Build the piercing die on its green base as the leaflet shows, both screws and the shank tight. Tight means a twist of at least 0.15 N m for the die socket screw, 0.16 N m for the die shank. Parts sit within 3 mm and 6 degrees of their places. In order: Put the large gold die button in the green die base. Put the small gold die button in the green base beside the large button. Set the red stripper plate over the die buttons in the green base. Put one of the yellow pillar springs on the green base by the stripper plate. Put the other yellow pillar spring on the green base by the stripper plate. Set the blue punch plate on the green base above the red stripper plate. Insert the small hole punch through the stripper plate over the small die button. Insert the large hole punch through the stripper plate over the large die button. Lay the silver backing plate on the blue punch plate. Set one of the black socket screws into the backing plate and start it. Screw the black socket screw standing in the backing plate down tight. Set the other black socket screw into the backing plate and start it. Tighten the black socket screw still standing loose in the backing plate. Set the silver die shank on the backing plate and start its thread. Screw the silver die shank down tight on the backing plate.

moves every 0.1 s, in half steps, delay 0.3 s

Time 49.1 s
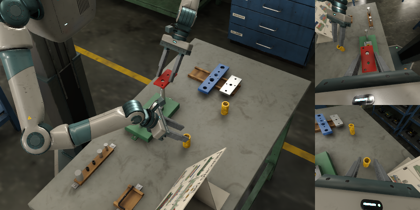C548 R515785469567572518526500403050e387741436 L492761521463577448419500558052e534689637

L455592448
L473594470
L485586488
L493564497
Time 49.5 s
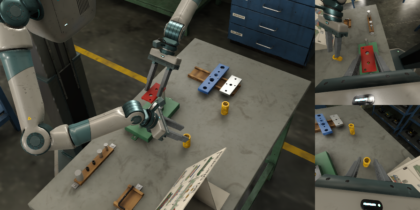C548 R515785469567572518526500403050e387741436 L482771507463577448419500558052e534698620

L497544502e492522491
L498524501e497508492
hold
L498500501
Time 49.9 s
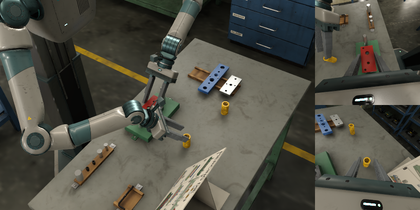C548 R515785469567572518526500403050e387741436 L480783506463577448419500558052e532706617

hold
hold
hold
hold
L499498503
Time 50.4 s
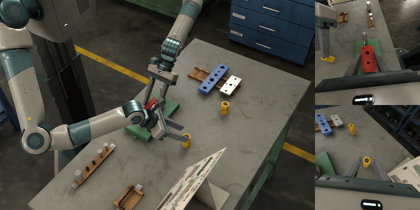C548 R515785469567572518526500403050e387741436 L480785506463577448419500558052e532706617

hold
hold
L498496504
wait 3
R504514502 L498504501
R510530505 L497512499
R517546508499502503500 L497520499
R520548509 L497522499
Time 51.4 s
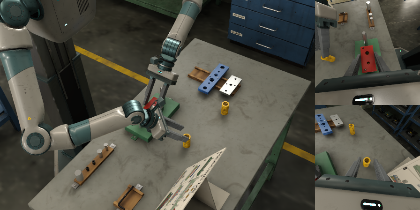C548 R515785469567572518526500403050e387741436 L480785506463577448419500558052e532706617

R516540506 L497520502
R509528503 L497518502
R505514504 L497510502
hold
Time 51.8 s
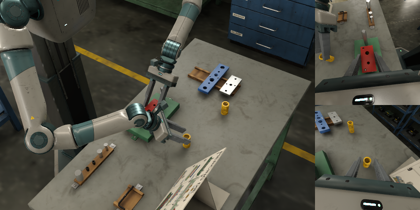C548 R518792470566573517525500403050e390744440 L480788506463577448419500558052e531709617

hold
hold
R498498501500500500470 L497500502500500500510
hold
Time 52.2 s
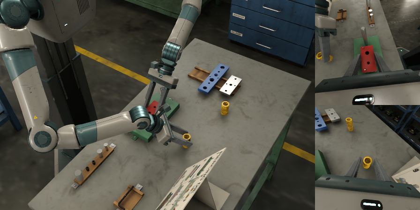C548 R519795470566573517525500403050e391745441 L480790506463577448418500558052e530709617

hold
hold
hold
hold
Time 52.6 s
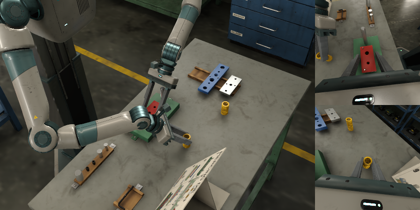C548 R519795470566573517525500403031e391745441 L480791506463577448418500558062e530710617

R487478506500494500500 L503474501500498500500
R473456513500490500500 L514450503500494500500
R448430522499478498500 L544428505499484498500
R425418534500470500500 L573424510497472499496e513456549
R407412541500462500500 L601434513497460499500
R399412546502458499500 L619450514496454500495
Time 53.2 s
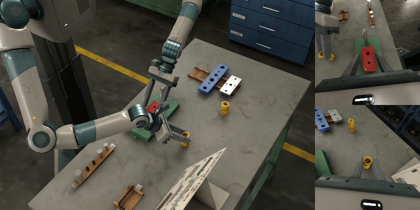C548 R516790472565573520529500404031e389742438 L482785506465577447417500555062e531707619

R396414549502456499500 L627468516496452500500
R394418550503454501500 L630480516496450500500
R389420550501454502500 L631490518496450500500
R387422550501454502500 L629494519496450500496e487504542
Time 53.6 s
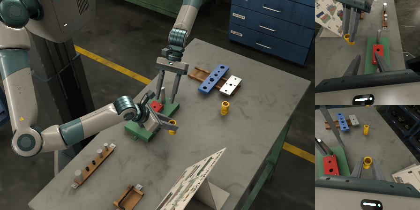C548 R501776478560572533549499413031e380734427 L500776508478576439406501534055e532702629

R387428550501454502500 L632500520494450499500e487506535
R390438547501456502500 L631504518496450498500
R411464539501462502500 L632510520496450498500
R431492530501472502500 L629514519497450499500
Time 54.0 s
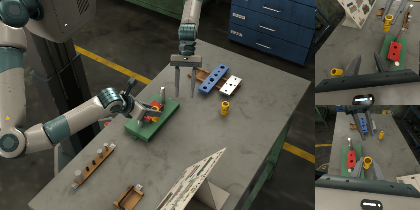C548 R483763486550573547569500427031e373725419 L522775510495574433400500507051e529702637

R460514519502482499500 L629520519496450500500
R479522511 L625524517494452499500
R491516504 L610530512496458498500e489534486
R496508500 L588532507496466498500
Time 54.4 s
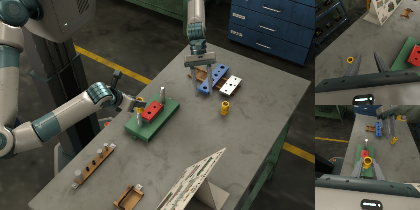C548 R471760491541573555581500441031e368721417 L543777513514573433402500479051e527706640

L558532501499478498500
L529528498
L512516497
L502508499
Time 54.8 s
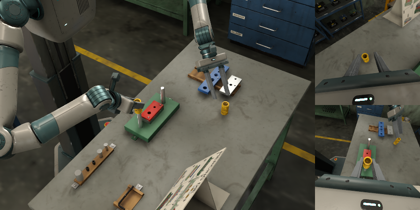C548 R470762492540572556582500442031e367721417 L559782515527572436408500460051e525711638

hold
hold
hold
R498504501 L500514496
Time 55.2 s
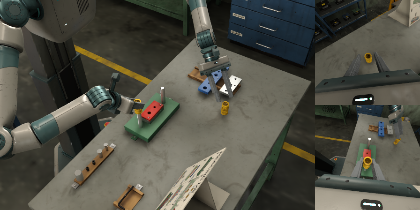C548 R470762492540572556582500442031e367721417 L561785514529572437409500458051e525712637

R498514504 L502530492
R498524504 L504544488
R499534503 L505548485
R498548501e498514508 L504540488
R498562501 L502528492
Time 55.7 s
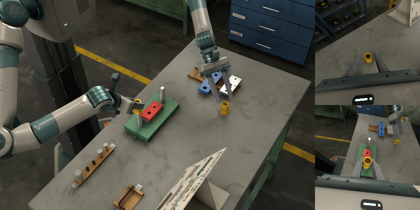C548 R470764492540572556582500442031e367722418 L561788513529572437409500458051e524715635

R497572502 L501514497
R498574501
R497572502 L498500501
R498564501
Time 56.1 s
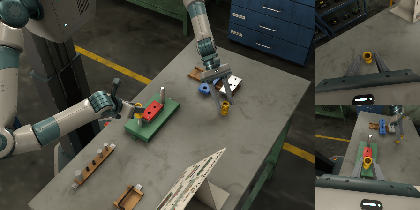C548 R471772492540572556582500442031e366725419 L562794511529572437409500459051e523718632

R498550501
R497536499
R497520499
hold
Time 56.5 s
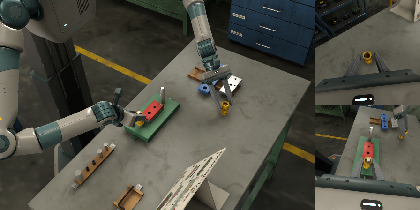C548 R470784492540572556582500442031e365729422 L562795511529572437409500458051e523718632

R498500501
hold
hold
hold
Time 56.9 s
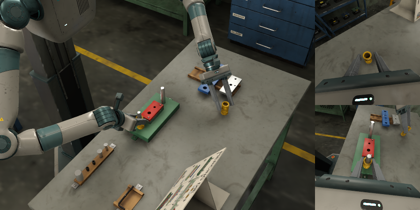C548 R470788492540572556581500442031e364730423 L562795511529572437409500458051e523718632

R498498501500500500511 L498498501500500500470
hold
hold
hold
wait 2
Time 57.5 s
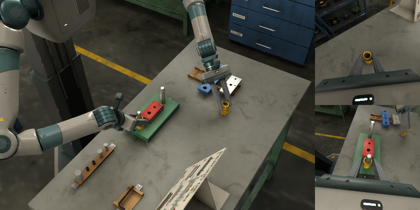C548 R470788492540572556581500442042e364730423 L562795511529572437409500458031e523718632

R497474499 L485480503500506500500
R493448497500502500500 L467460505500512500500e513468516
R482414488498510501500 L439440509499524498500e520448530
R466398477498518504493 L413430513500536500500e523434535
R443404460496528505500 L396428515498544501500e524428537
R426426448496538505494 L387428516498548501500e523426532
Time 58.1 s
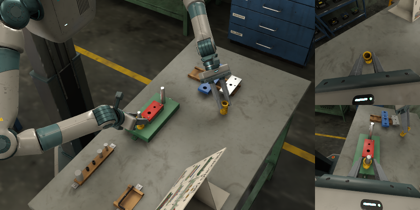C548 R470783491540572556581500441042e363727421 L560792511527572436408500462031e525714634

R414460437497544507500 L385432517498548501500
R409486433497548507496 L385434517500550500500
R408508431497548507500 L383436518501550502500
R409524433496548505500 L383438518501550502500
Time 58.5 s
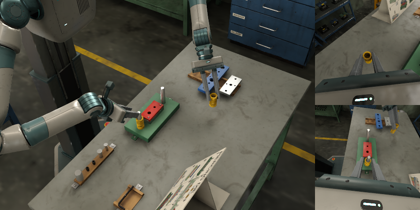C548 R461769485547575547570500429031e350717417 L544780514512572431401501484031e528703641

R412538433496548505500 L384440520501550502500
R417550437494546506500 L385442522500550500500e514450503
R429558446496540505500 L385444522498550501500e512456497
R447560458496532505500 L385448522498550501500
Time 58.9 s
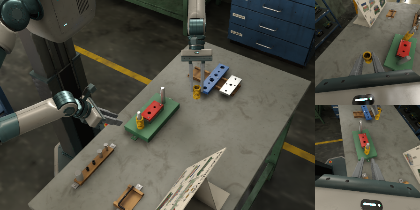C548 R447770473555577531548501412027e330707417 L526771517493572431401501511031e530694644

R468552473 L388452522499548503500
R487540487 L394462521501546502500
R498522497498504501500 L412482519501538502500
L430502514500530500500
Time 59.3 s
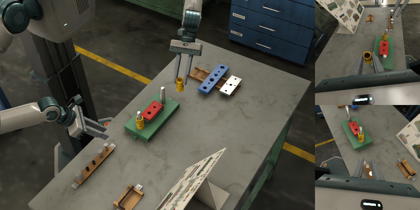C548 R436780465558579518528501404027e321704420 L507762520474572435407501537031e532688645

L459516510
L478522507500510500500
L491516504
hold
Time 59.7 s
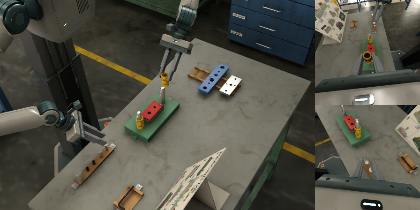C548 R435784463558580515525500403027e321706421 L494760523462572442417500556031e532688642

L498502501
hold
hold
hold
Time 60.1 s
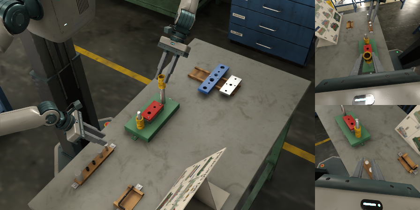C548 R435784463558580515525500403027e321706421 L492762523460572443418500558031e532689642

hold
R498500501
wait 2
L499504503
L500514504
L500524504
R499498503 L498534504
L497548502e498522489
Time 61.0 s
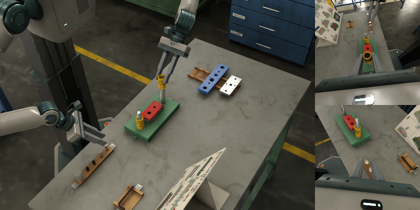C548 R435784463558580515525500403027e321706421 L492763523460572443418500558031e532690642

L498562501e496530486
L499572503e495534484
L499574503e493536485
L498572504
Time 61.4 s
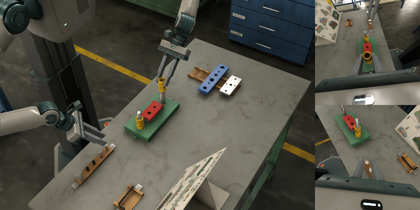C548 R435784464558580515525500403027e321707421 L492769523460572443419500558031e532693641

L499566503
L498552501
L498536501
L498518501
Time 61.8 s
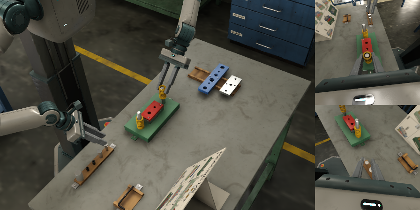C548 R435784463558580515525500403027e321706421 L492781523460572443419500558031e530699638

L499508503
hold
hold
hold
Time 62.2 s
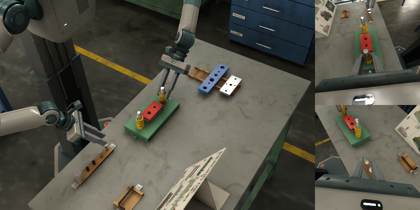C548 R435784464558580515525500403027e321706421 L492787523460572443419500558031e529702637

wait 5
L501498502500500500511
hold
hold
L498500501
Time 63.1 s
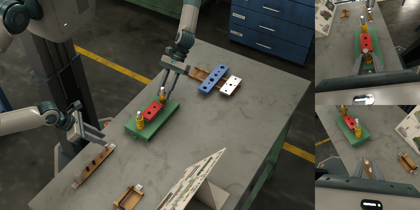C548 R435784464558580515525500403027e321706421 L492788523460572443418500558031e529702638

hold
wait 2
L500474504
L504450507
L523420516
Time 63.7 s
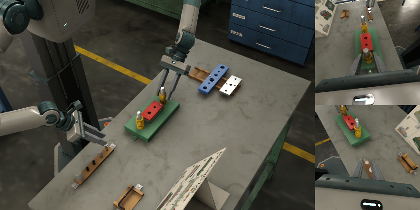C548 R435784464558580515525500403027e321706421 L493788523460572443418500558042e529702637

L541410531500500500509
L569418548502500499500e500440555
L587438561502500499510
L602464570502500499500
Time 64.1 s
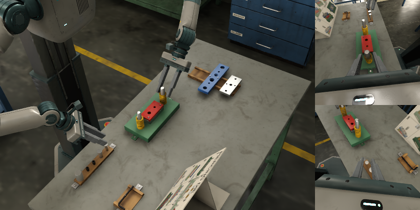C548 R435784463558580515525500403027e321706421 L495780525460572443418500558042e530696642

L608486575502500499505
L611504576503500498500
L611516576503500498506
L610526574503500498500
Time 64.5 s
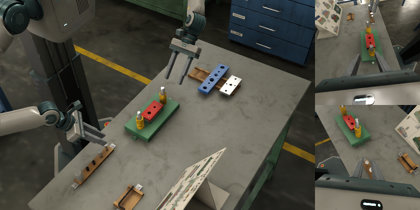C548 R435784464558580515525500403027e321706421 L509770534461573444418500557063e528689652

L610534574503500498500e494504509
L607542574503500498500
L606546572
L601552568502500496500
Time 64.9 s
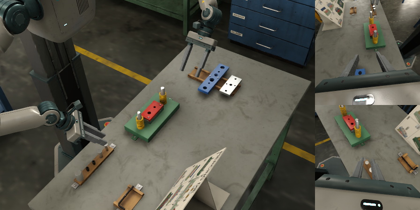C548 R435784464558580515525500403027e321706421 L527773546461574445418500558068e526690656

L595556562502500496503
L579558552504500495500
L559556540
L535546520
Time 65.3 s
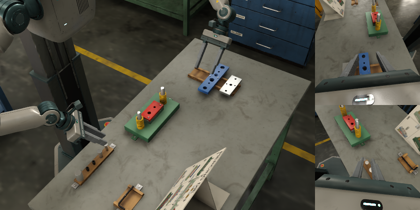C548 R435784464558580515525500403027e321706422 L545781557462575446418500558068e526693655

L515536509
L503520501
hold
L498502501
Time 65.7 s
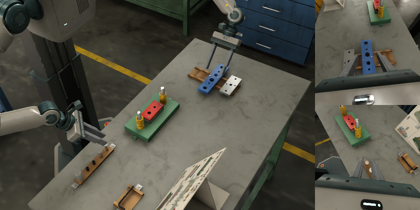C548 R435784464558580515525500403027e321706422 L555790563463576447418500558071e526698651

hold
hold
L495516496
L490534492
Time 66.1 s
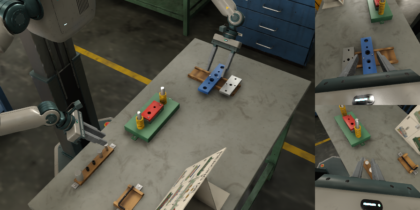C548 R435784464558580515525500403027e321706422 L555792563463576447418500558071e526698650

L488542489
L489534490500500500500
L493520493
hold
hold
